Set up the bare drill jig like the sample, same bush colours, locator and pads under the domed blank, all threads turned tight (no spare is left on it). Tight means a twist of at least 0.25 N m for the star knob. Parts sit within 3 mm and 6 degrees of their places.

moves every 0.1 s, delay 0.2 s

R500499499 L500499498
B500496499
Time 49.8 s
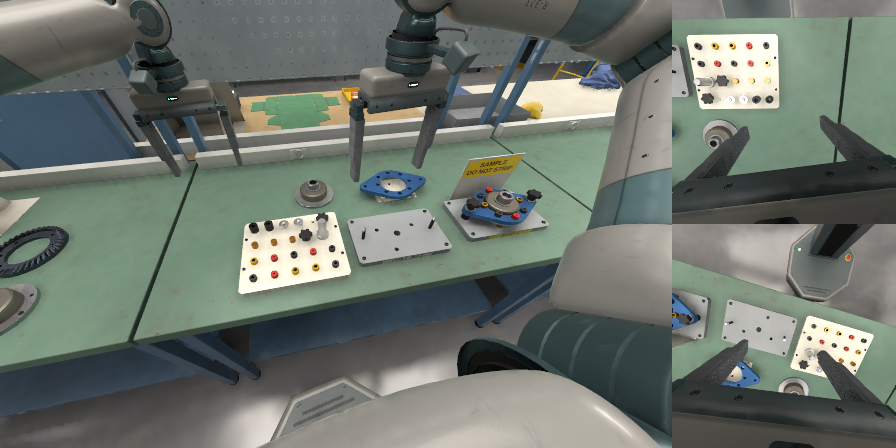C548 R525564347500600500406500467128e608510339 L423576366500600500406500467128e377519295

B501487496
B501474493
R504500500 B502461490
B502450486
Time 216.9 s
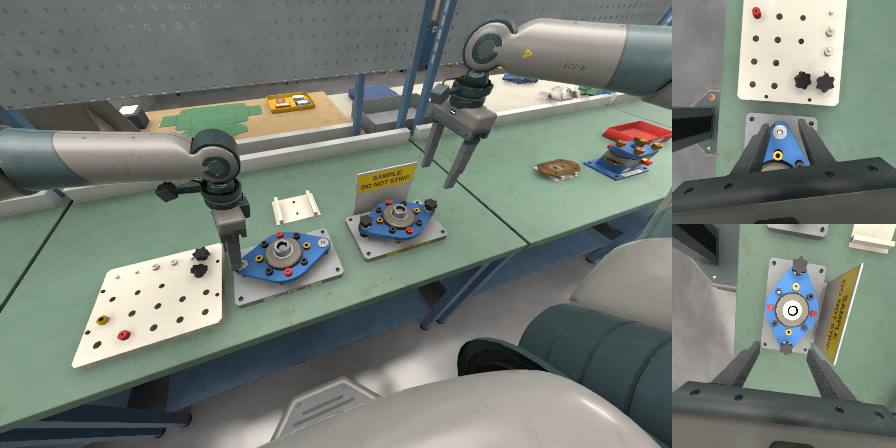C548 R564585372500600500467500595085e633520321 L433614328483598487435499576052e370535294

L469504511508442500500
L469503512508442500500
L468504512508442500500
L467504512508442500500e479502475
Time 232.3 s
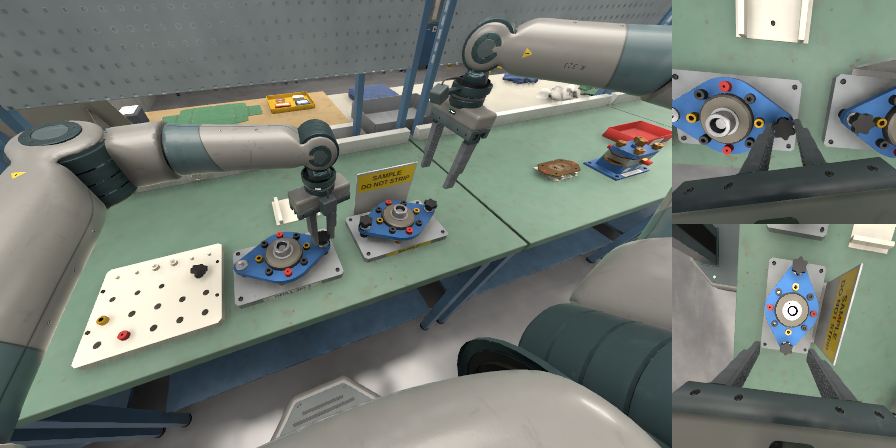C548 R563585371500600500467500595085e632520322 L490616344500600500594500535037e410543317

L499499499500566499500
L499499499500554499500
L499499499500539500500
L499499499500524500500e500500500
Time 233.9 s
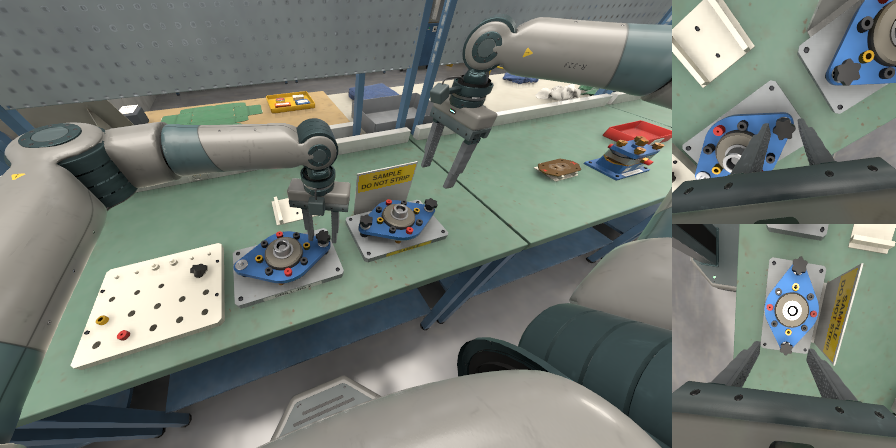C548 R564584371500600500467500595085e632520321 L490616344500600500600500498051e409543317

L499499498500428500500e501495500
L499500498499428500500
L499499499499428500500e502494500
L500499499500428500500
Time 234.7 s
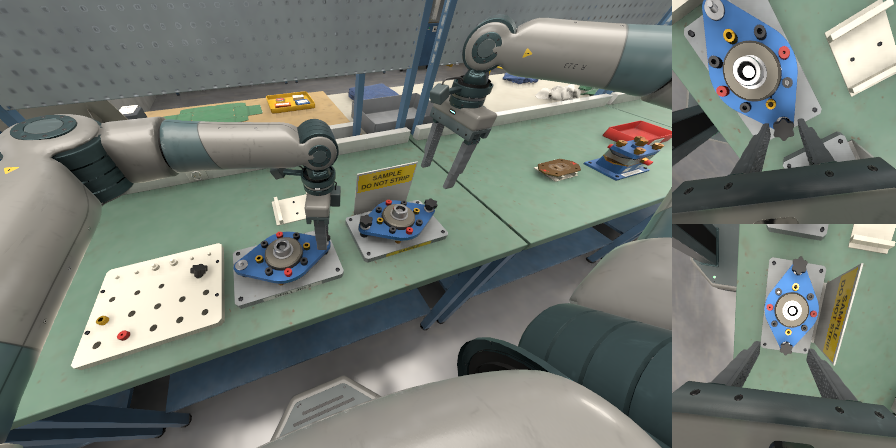C548 R564585371500600500467500595085e632520321 L490616344500600500493500600051e410540317

L499499499500428500500
L500499498500428499500e502495500
L500499498500428499500
L499499499500428499500
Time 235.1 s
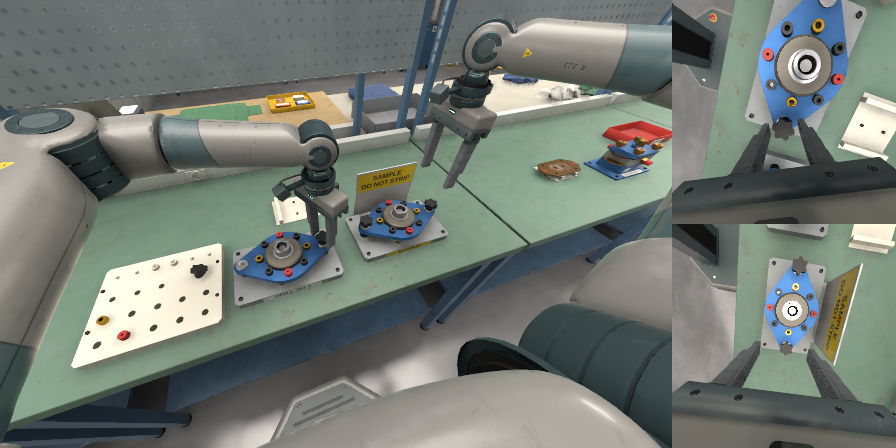C548 R564585371500600500467500595085e632520321 L490616344500600501421499562051e410538317

L499499499499428499500e503493500
L499499499499428499500
L500499499500428500500
L500499498500428500500
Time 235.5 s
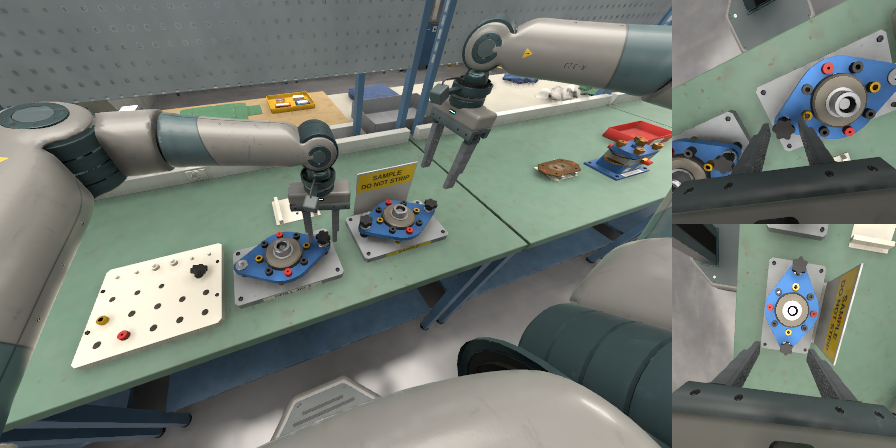C548 R564585371500600500467500595085e632520321 L490616344500600500401500484051e410536317

L500499498500434500500e504493500
L499499498500446499500
L499499499500462500500
L499499499500477500500
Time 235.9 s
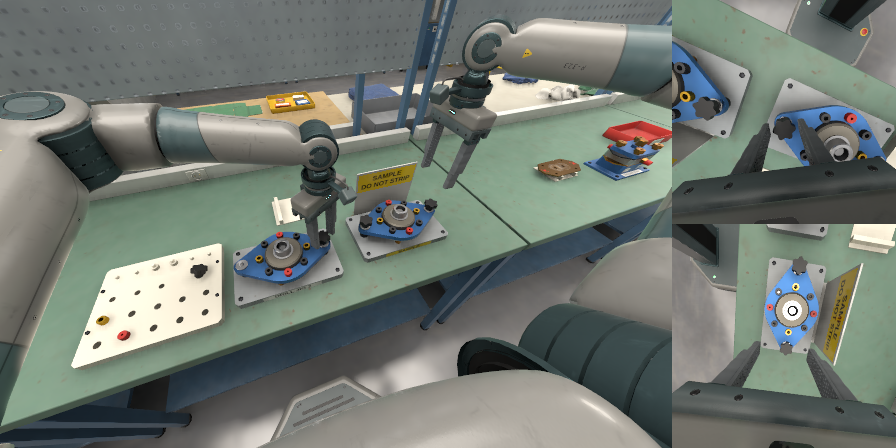C548 R564585371500600500467500595085e632520321 L490616344500600500452500412051e411532316

L499499499500488500500
hold
hold
hold
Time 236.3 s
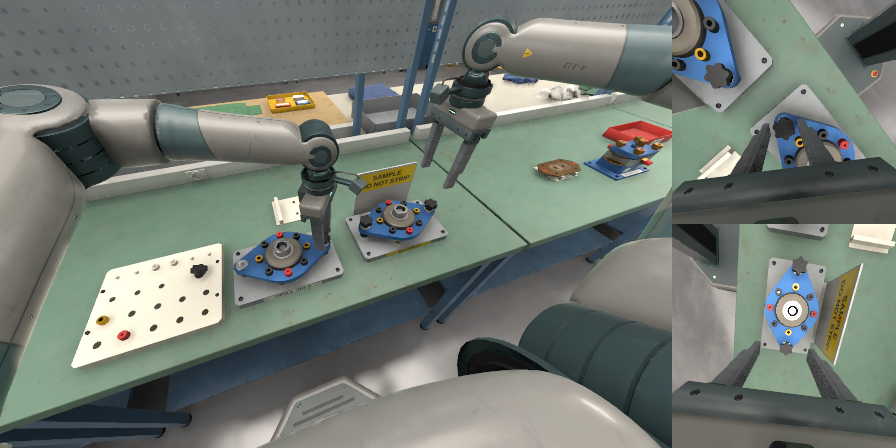C548 R564585371500600500467500595085e632520321 L490616344500600500477500403051e411532316

L500499499500500500460
L500499499500500500460
L500499499500500500462
hold
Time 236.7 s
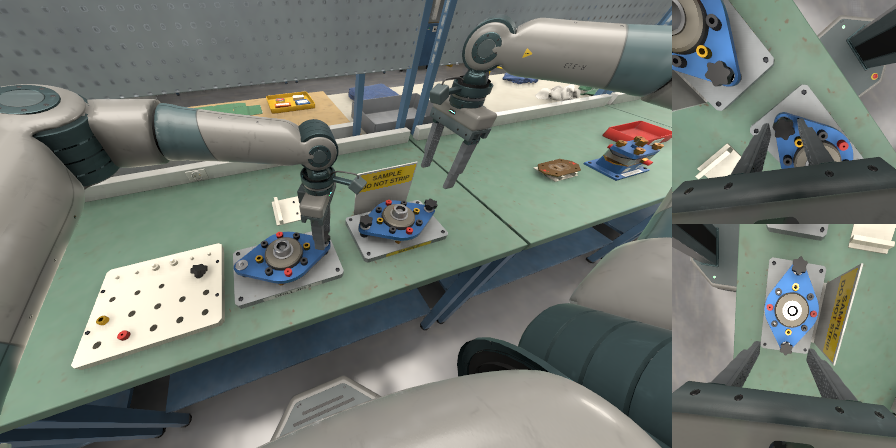C548 R564585371500600500467500595085e632520321 L490616344500600500479500402038e411532316

L500499499500503500500
L500499499500523500500
L500499499500545500500e500506501
L500499499500563500500
L500499499500570500500
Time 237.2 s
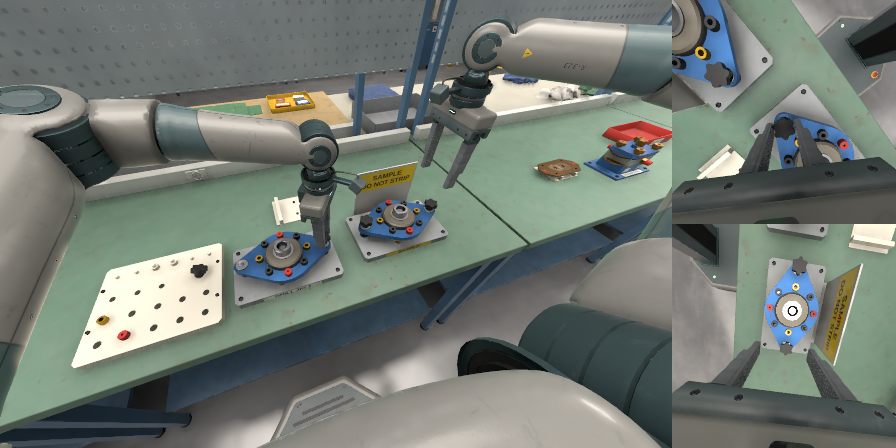C548 R564585371500600500467500595085e633520321 L490616344500600500467500406037e411533316

L500499499501572500500e498510501
L499499499501572500500
L499499498501572500500
L499499498500572500500e500508501
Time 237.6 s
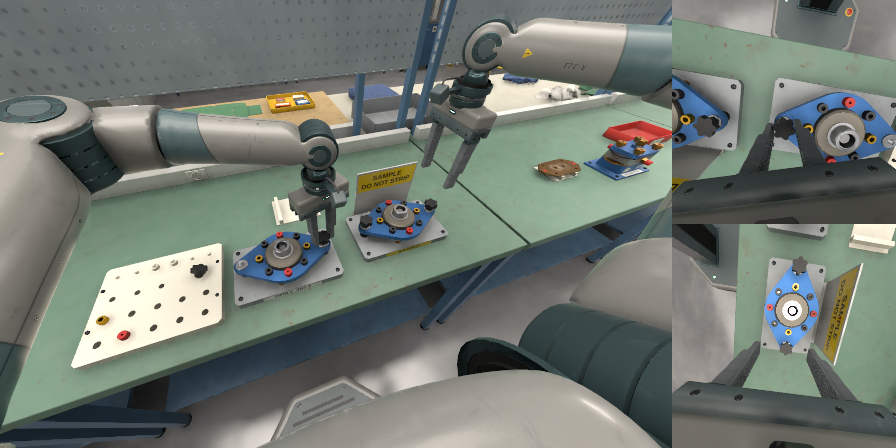C548 R564585371500600500467500595085e633520321 L490616344500600500415500448037e411535316

L499499498500572500500
L499499498500572500500
L499499498501572500500e501506501
L499499498501572500500
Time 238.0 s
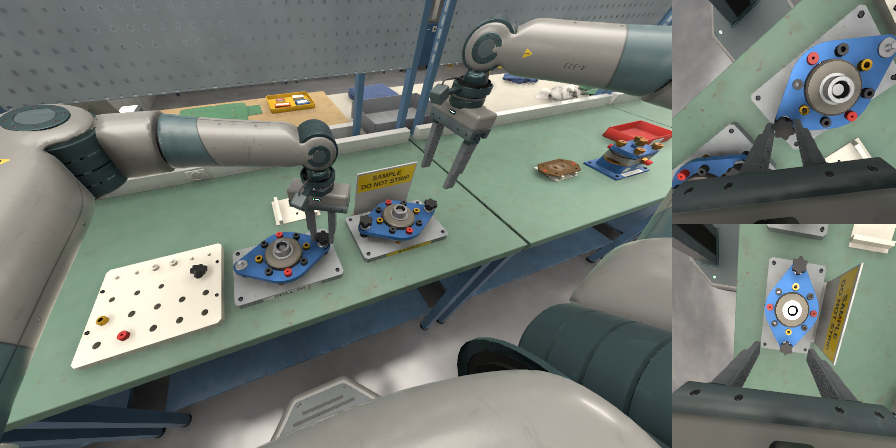C548 R564585371500600500467500595085e632520321 L490616344500600500404500528037e410537316

L499499499501573500500
L499499499501573500500
L499499499501572500500e501507501
L498499499501572500500
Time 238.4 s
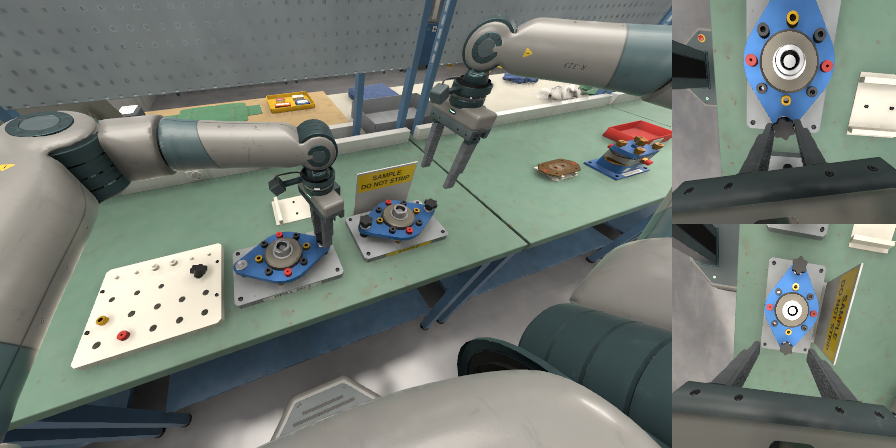C548 R563585371500600500467500595085e632520321 L490616344501600500456500590037e409539317

L498499499501572500500
L498499499501572500500e499504500
L498499499502572500500
L499499499502572500500
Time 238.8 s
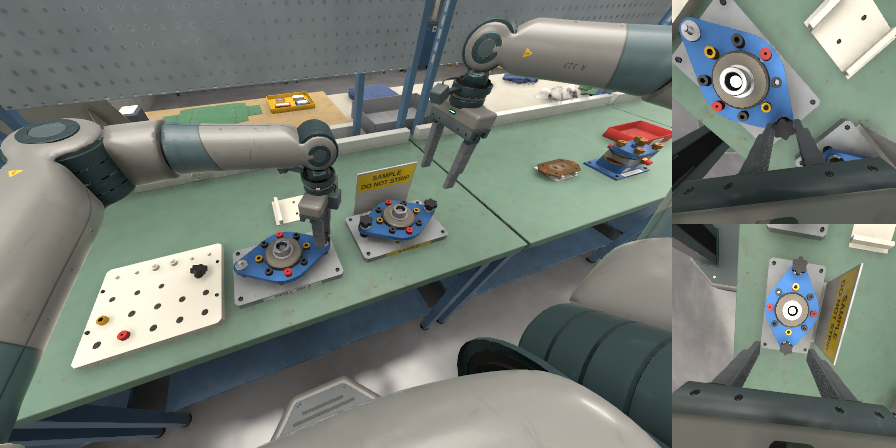C548 R563585371500600500467500595085e632520321 L490616344500600499537501593037e409542317

L499499500501572499500
L499499500501572499500e499504500
L499499500500572500500
L499499500501570499500
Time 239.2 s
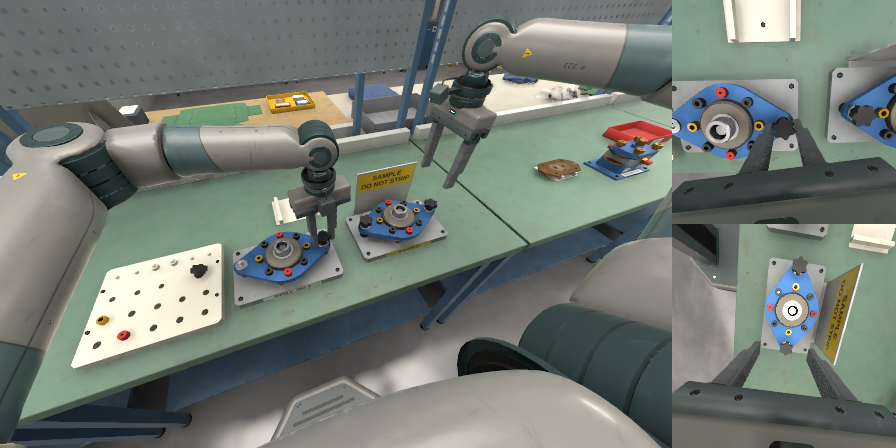C548 R563585371500600500467500595085e632520321 L490616344500600500594500535037e410543317

L499499500501560499500
L499499500501547499500
L499499499500531500500
L499499499500518500514
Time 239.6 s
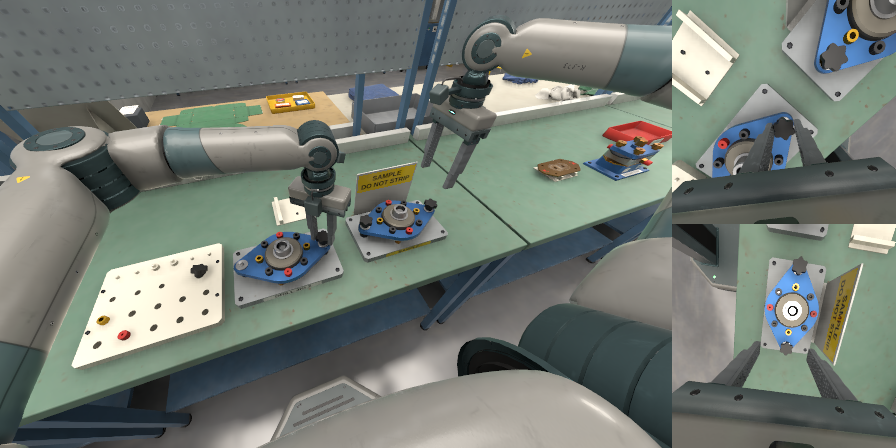C548 R563585371500600500467500595085e632520322 L490616344500600500587500451037e409545317

hold
L499499499500503500500
L500499499
L500499499500497500500e501496500
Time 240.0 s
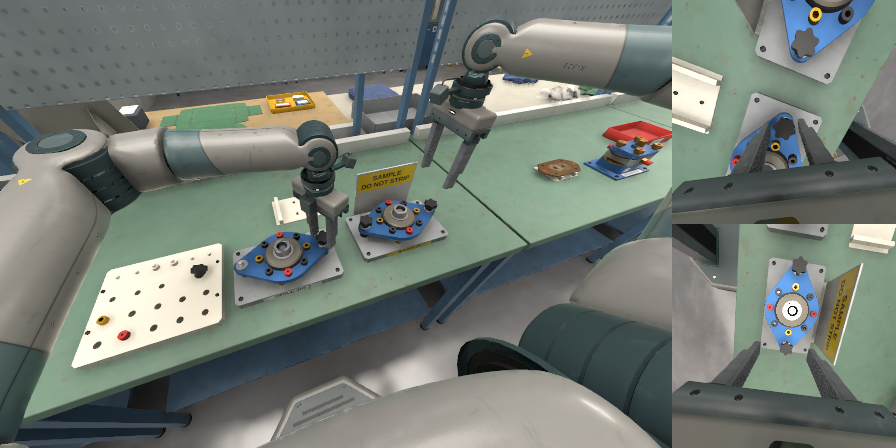C548 R564585371500600500467500595085e632520321 L490616344500600500575500433051e409545317

L500499499500477500500
L500499499500454500500
L500499499500437500500
L500499498500430500500
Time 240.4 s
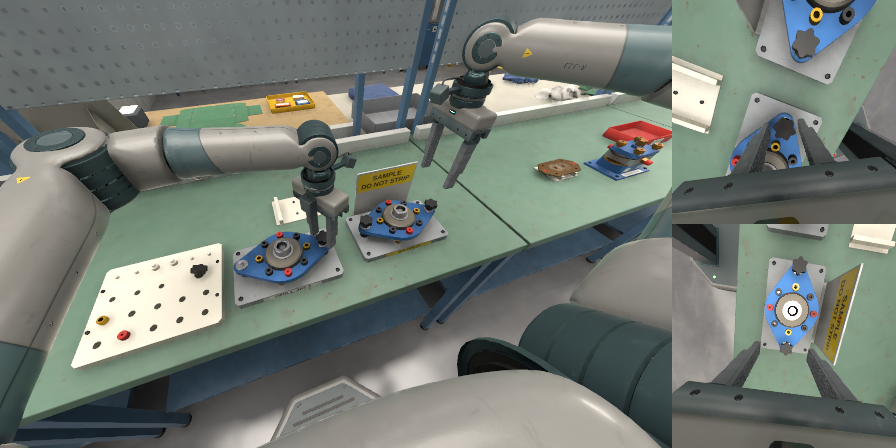C548 R564585371500600500467500595085e632520321 L490616344500600500582500443051e409544317

L499499498500429500500e500498500
L499499498500428500500
L499499499500428500500e501495500
L499499499500428500500
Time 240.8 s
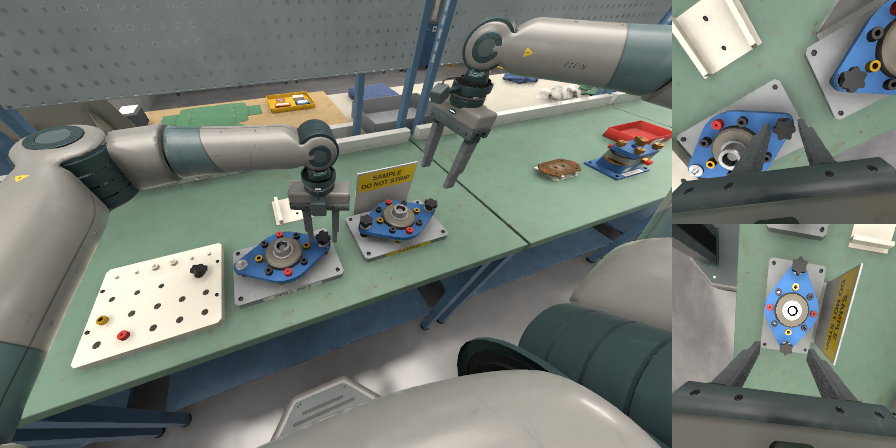C548 R564585371500600500467500595085e632520321 L490616344500600500598500518051e409543317

L499499499500428500500
L500499499500428500500e501496500
L500499498500428500500
L500499498500428500500
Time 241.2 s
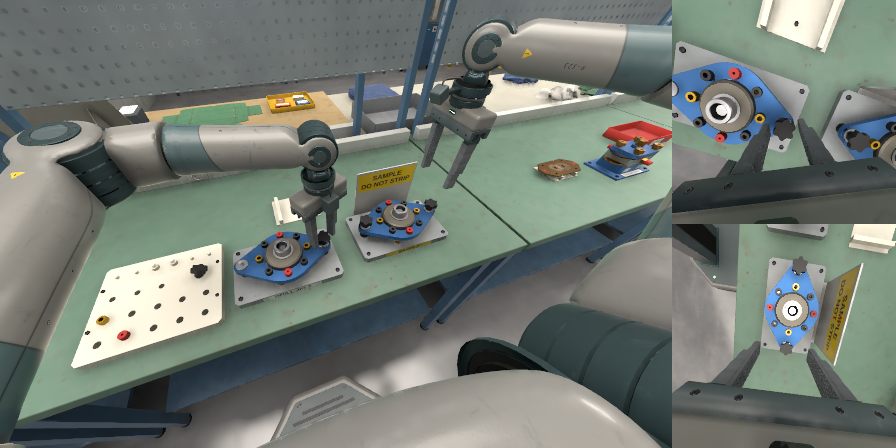C548 R564585371500600500467500595085e632520321 L490616344500600500553500585051e409542317

L500499498500428500500e502494500
L499499499500428499500
L499499499500428499500
L499499499500428499500
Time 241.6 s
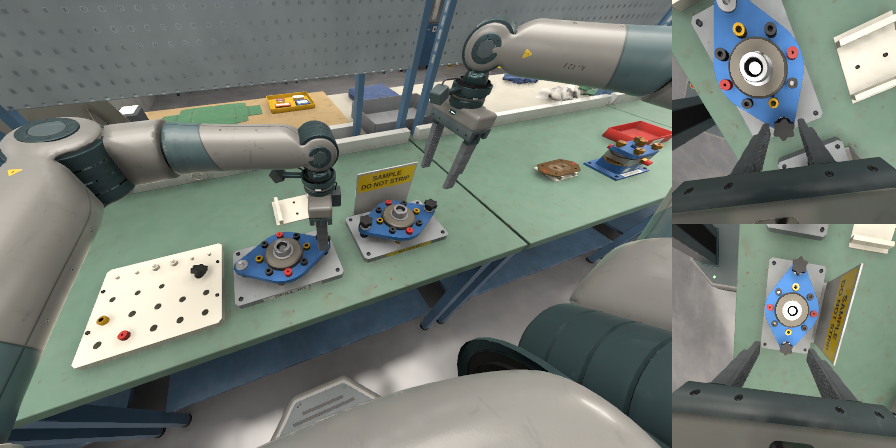C548 R564585371500600500467500595085e632520321 L490616344500600500483500598051e410541317

L499499499499428500500e502495500
L499499499499428500500
L500499499499428500500
L500499498500428500500e503493500
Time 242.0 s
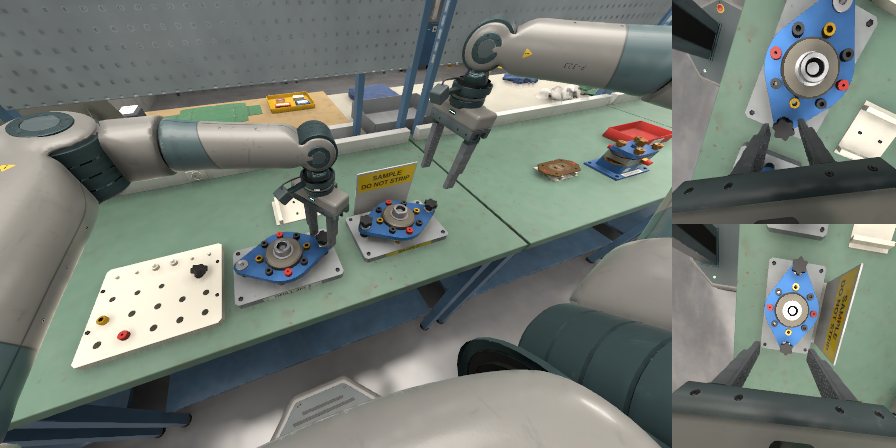C548 R564585371500600500467500595085e633520321 L490616344500600500410500545051e410538317

L500499498500428500500
L499499498500428500500
L499499499500428499500e503493500
L499499499500430499500
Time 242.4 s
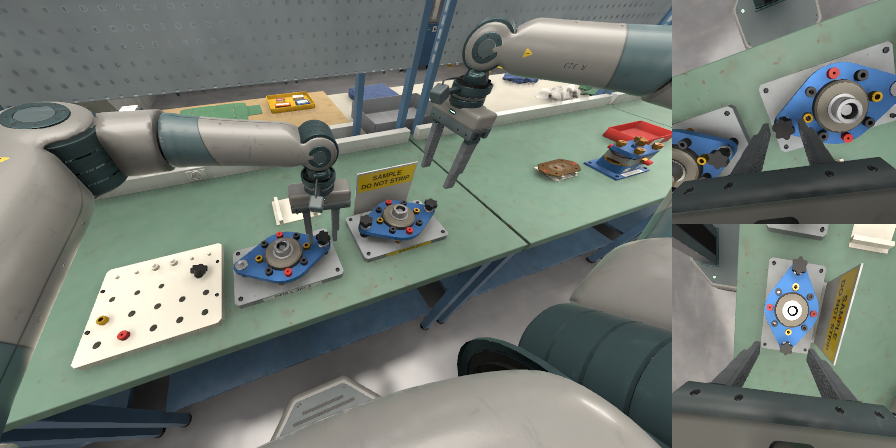C548 R564585371500600500467500595085e632520321 L490616344500600500404500474051e410536317

L499499499500440500500
L500499498500453500500
L500499499500469500500
L500499499500482500500
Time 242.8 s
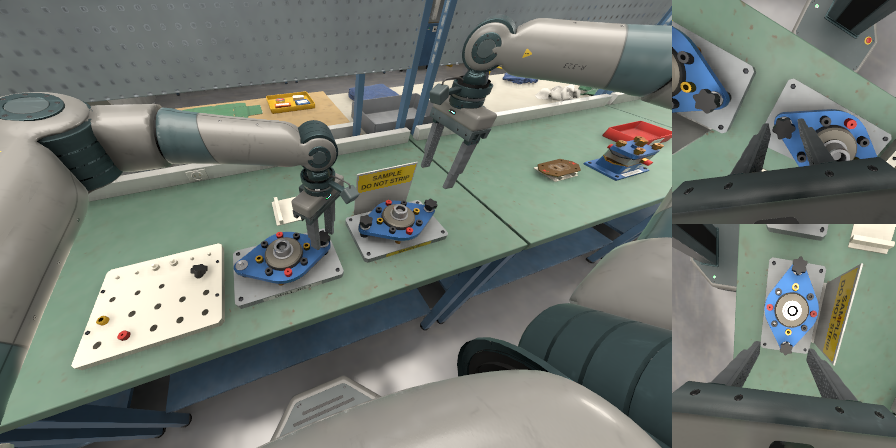C548 R563585371500600500467500595085e632520321 L490616344500600500452500412051e411533316

L499499499
L499499499500497500500
hold
hold
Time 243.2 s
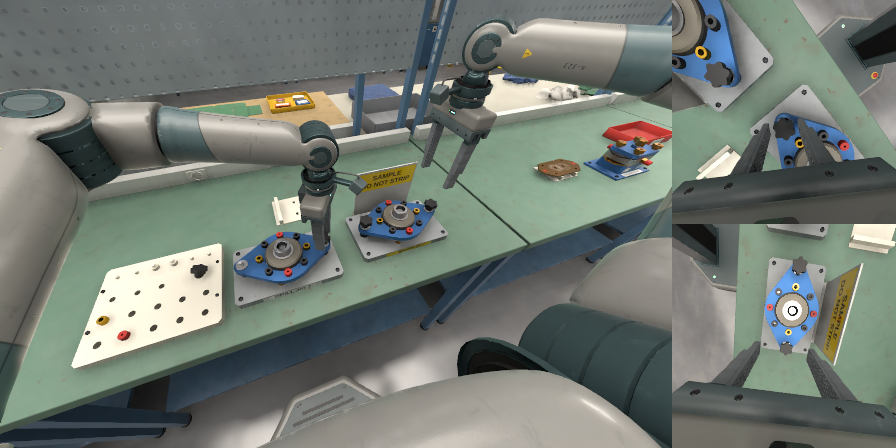C548 R564585371500600500467500595085e632520321 L490616344500600500479500402051e411533316

hold
L499499498500500500460
L499499498500500500460
L499499498500500500460
L500499499500500499490
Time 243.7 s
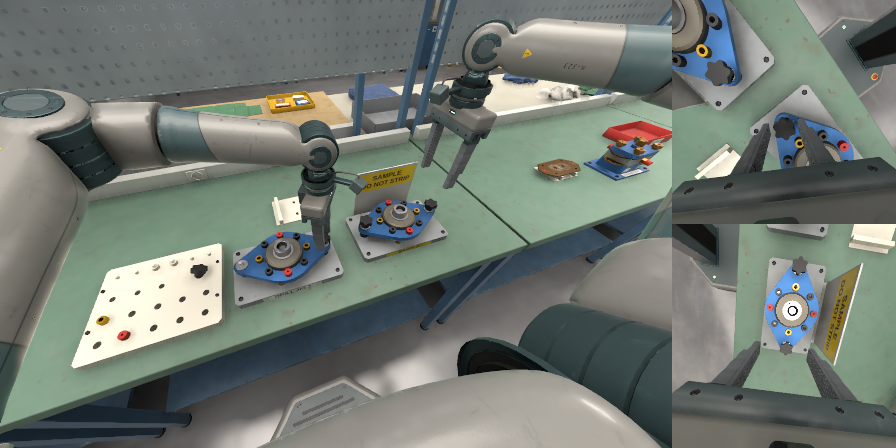C548 R564585371500600500467500595085e632520321 L490616344500600500479500402049e411533316

L500499499501513499490e500500500
L500499499501535500490
L500499499501556500500
L500499499501567500500
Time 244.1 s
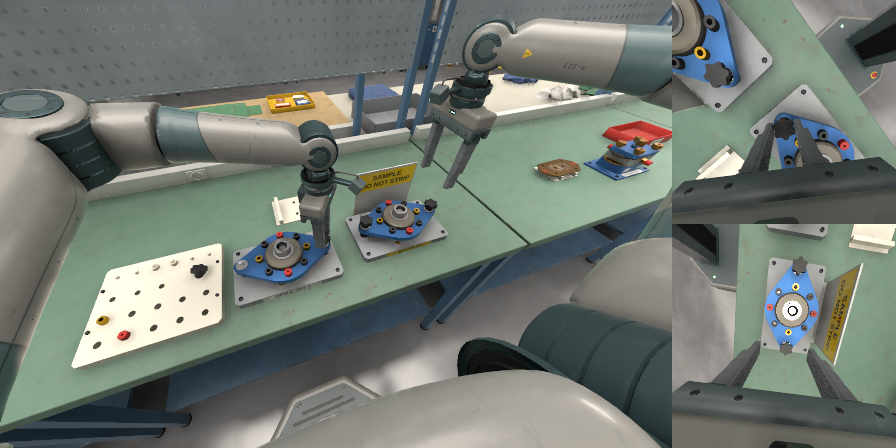C548 R564585371500600500467500595085e632520321 L490616344500600500473500404037e411533316

L500499499501571500500e498511501
L499499499500572500500
L499499499500572500500e500508501
L499499499500572500500
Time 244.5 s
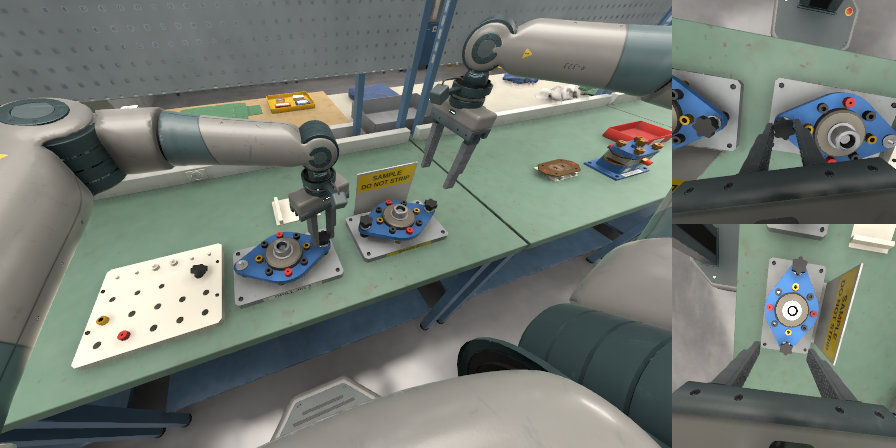C548 R564585371500600500467500595085e633520321 L490616344500600500415500448037e411535317

L499499498500572500500
L499499498500572500500e500508501
L499499498500572500500
L499499499500572500500e499504500
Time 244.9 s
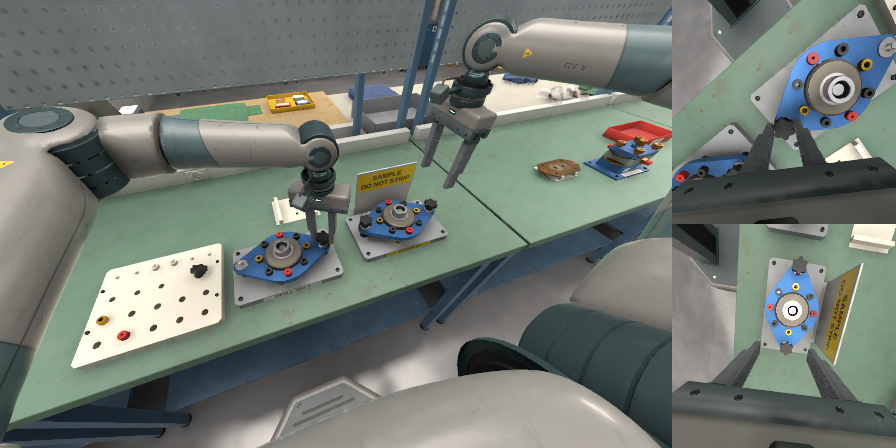C548 R563585371500600500467500595085e632520321 L490616344500600500407500538037e410539317

L499499499500572500500
L499499499500572500500
L499499499500572500500
L499499499500572500500e499504500
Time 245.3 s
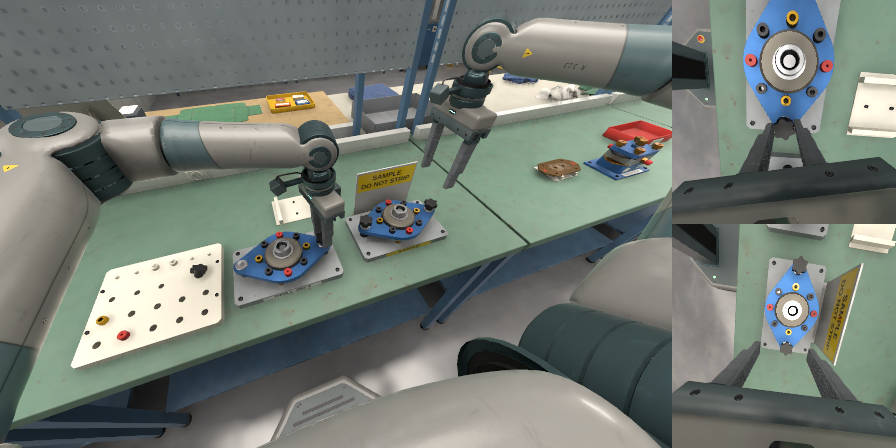C548 R563585371500600500467500595085e632520321 L490616344500600500466500594037e410540317

L499499499500572500500
L499499499501573500500
L499499499501573500500
L499499499501572500500e499504500
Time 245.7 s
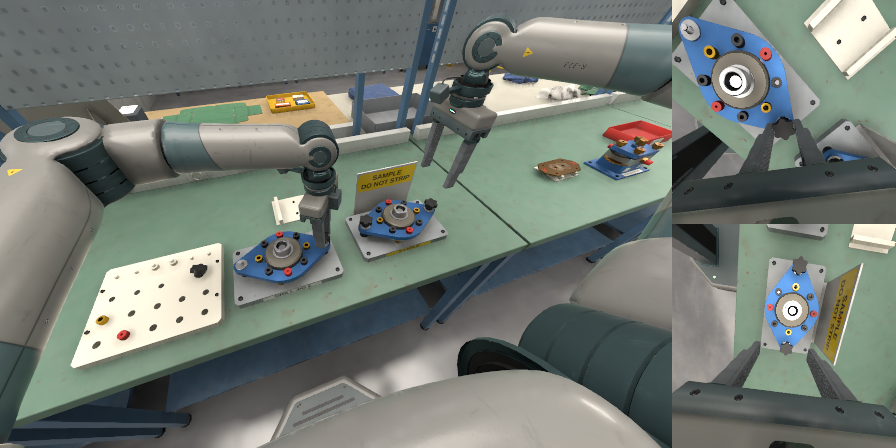C548 R563584371500600500467500595085e632520321 L490616344500600500537500593037e410541317

L499499499501572500500
L499499499501572500500
L499499500501572500500
L499499500501572500500e499504500
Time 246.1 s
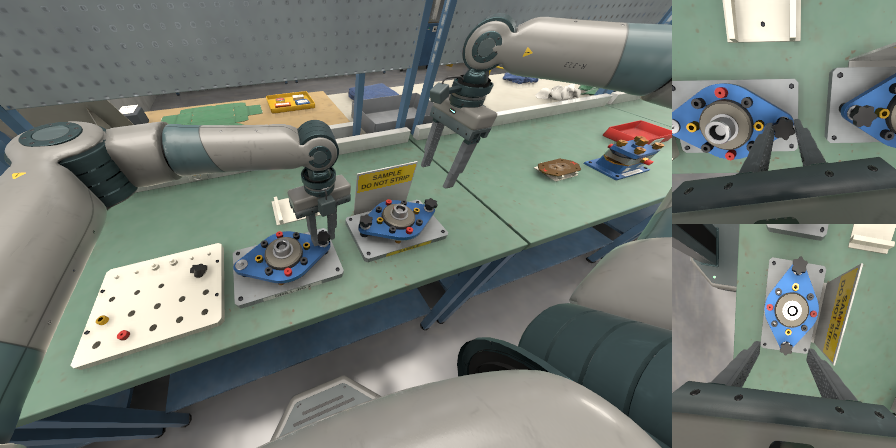C548 R563584371500600500467500595085e632520321 L490616344500600500597500525037e410543317

L499499500500566500500
L499499500500554500500
L499499500500539500500
L499499499501524500500
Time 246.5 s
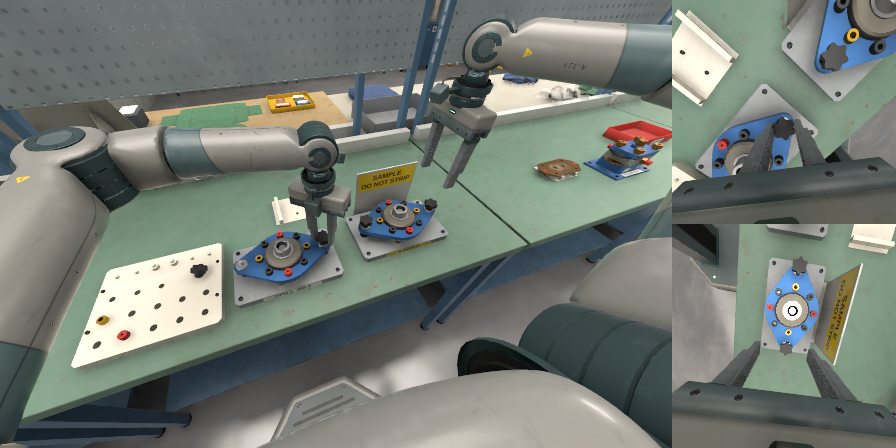C548 R563585371500600500467500595085e632520322 L490617344500600500587500451037e409545317

L499499499501513500513
hold
hold
L500499499500500500500
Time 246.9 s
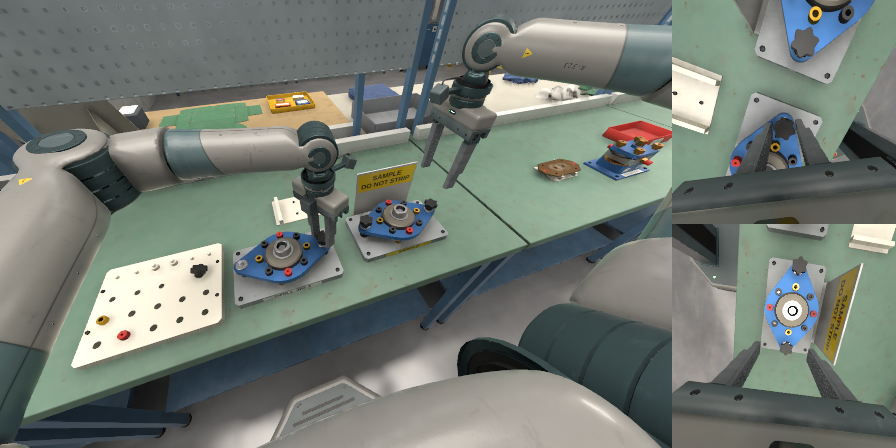C548 R563585371500600500467500595085e632520321 L490617344500600500575500433050e409545317

L500499499500487500500
L500499499500465499500e501496500
L500499498500444499500
L499498498500433499500
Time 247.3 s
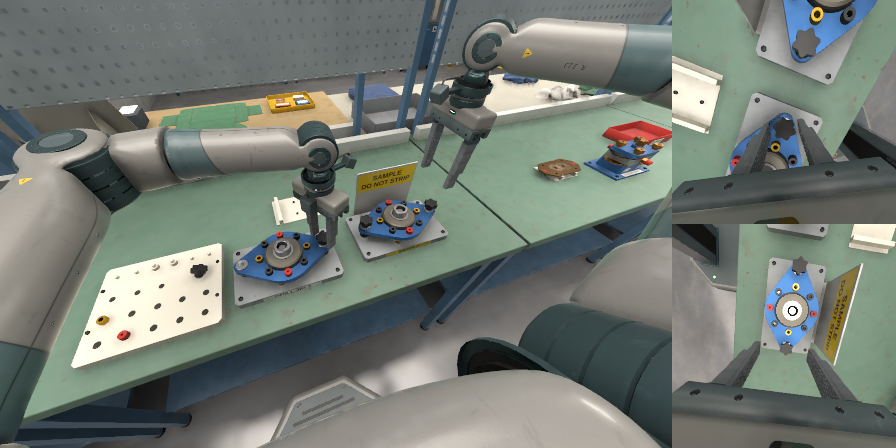C548 R564585371500600500467500595085e632520321 L490617344500600500582500443050e409545317

L499498499500429500500
L499499499499428500500
L500499499499428500500e504496501
L500500499500428500500
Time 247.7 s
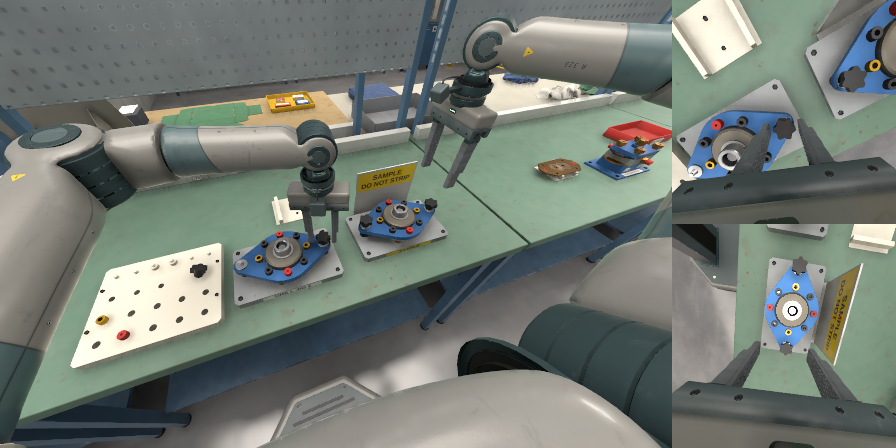C548 R564584371500600500467500595085e632520321 L490616344500600500598500518050e409543317

L500499499500428500500
L499499498500428500500
L499499498500428500500e501496500
L499499498500428500500
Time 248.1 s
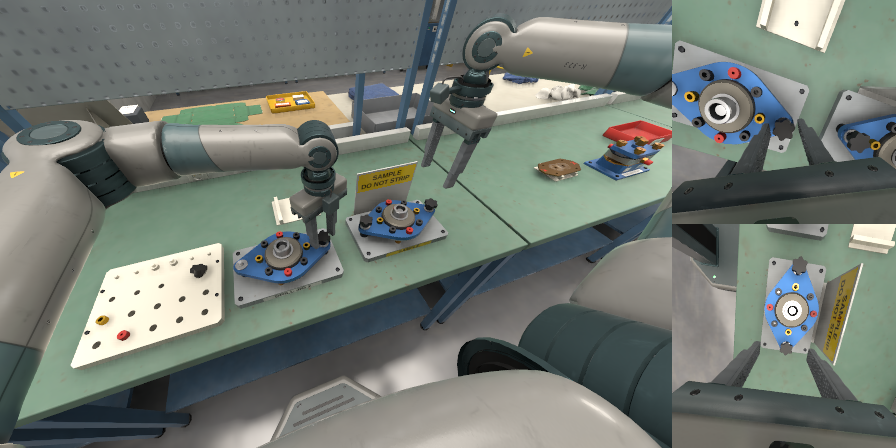C548 R564584371500600500467500595085e632520321 L490616344500600500552500585050e409542317

L500499499500428500500
L500499499500428499500e501496500
L500499499500428499500
L499499499499428499500
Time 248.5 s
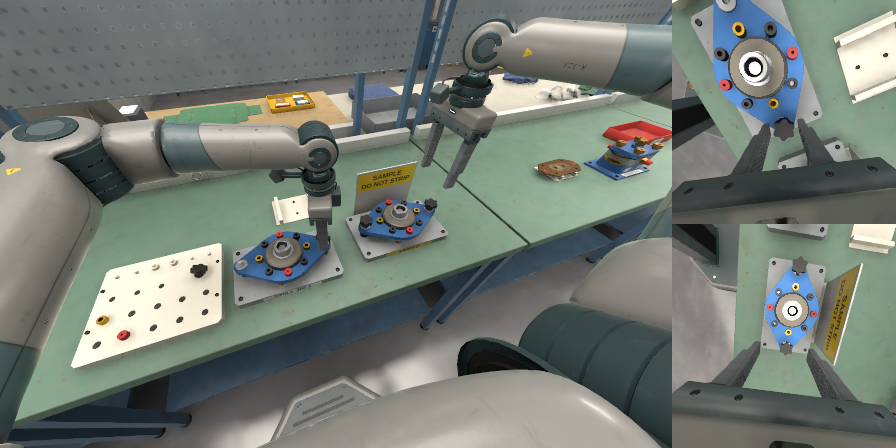C548 R564585371500600500467500595085e632520321 L490616344500600501472499596050e410540317

L499499498499428500500e502495500
L499499499499428500500
L500499499500428500500
L500499499500428500500e502494500
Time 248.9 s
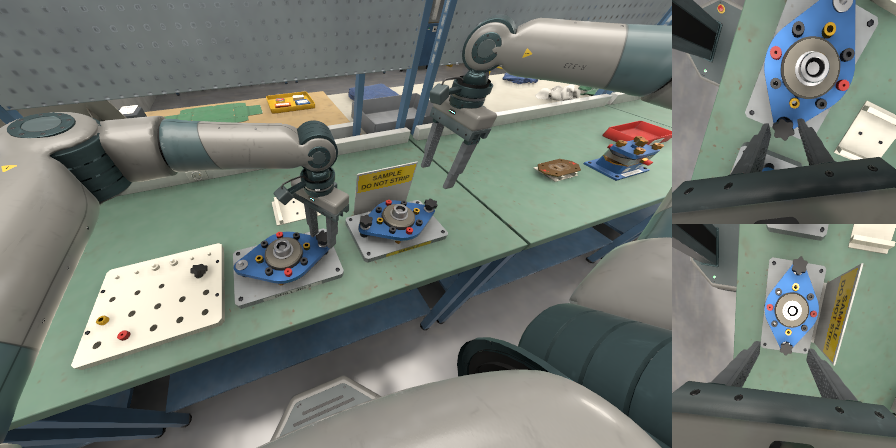C548 R564585371500600500467500595085e633520321 L490617344500600500415500553050e410539317

L499499498500428500500
L499499498500428500500
L499499498500428499500e503494500
L500499499500428499500
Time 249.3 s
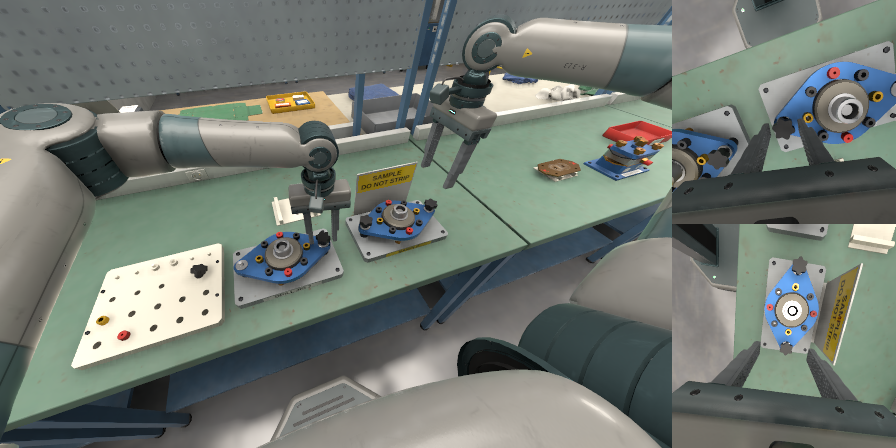C548 R563585371500600500467500595085e632520321 L490617344500600500407500464050e410536317

L499499499500434499500
L499499499500446500500
L499499499500462500500e503495500
L500499499500477500500
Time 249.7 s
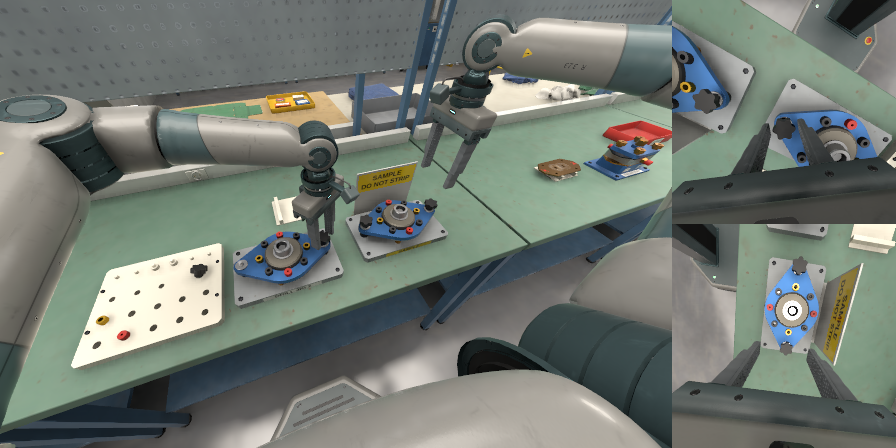C548 R564585371500600500467500595085e632520321 L490616344500600501452501412050e411534316

L500499499500488500500
hold
L499499498500498500500
hold
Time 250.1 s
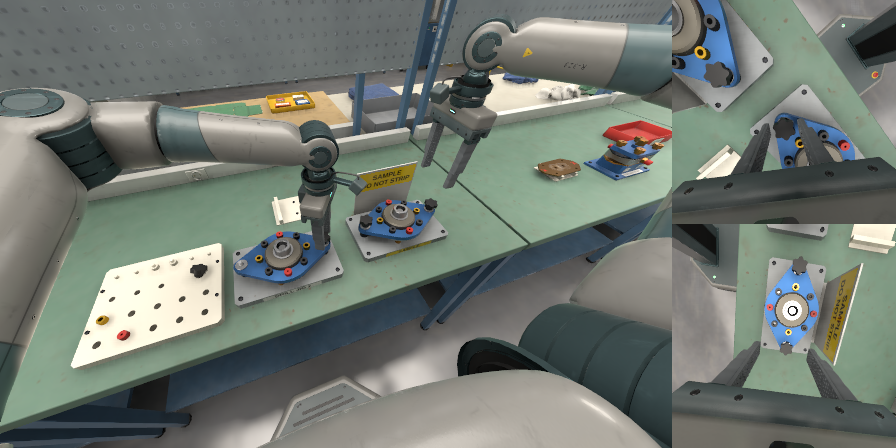C548 R564585371500600500467500595085e632520321 L490616344500600500478500402050e411533316

hold
hold
L499499499500500500460
L499499499500500500460
L499499499500500500490
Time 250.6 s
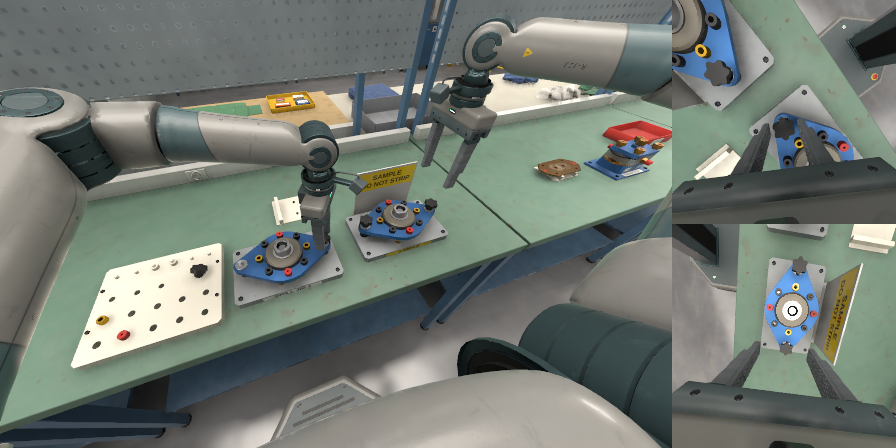C548 R564585371500600500467500595085e632520321 L490616344500600500479500402045e411533316

L499499499500500500490
L499499499500504500490
L499499499500521500500
L499499499500541500500
L499499499500557500500e499508501
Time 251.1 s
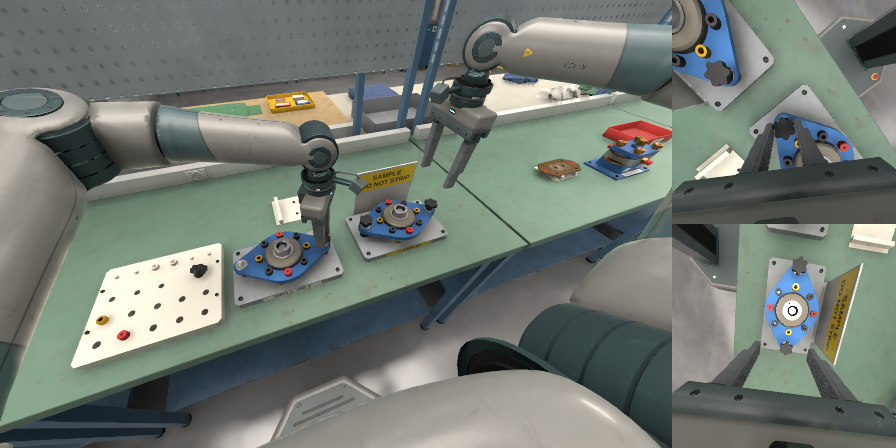C548 R563585371500600500467500595085e632520321 L490616344500600500477500403037e411533316

L499499499500564500500
L499499499500566500500
L499499499501566500500e499509501
L499499499501565500500
